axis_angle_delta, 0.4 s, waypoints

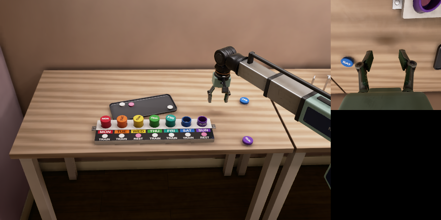R 435 -602 925, 1 0 -100, 100 2 1, 63. Base. Camera 753 573 1842, -5 -77 -64, -100 4 3

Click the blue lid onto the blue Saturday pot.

position: -15.3 -7.2 -2.4; rotation: -0.42 0.89 -0.16 0.3; gripper: 6.2
base: 0.0 0.0 0.0
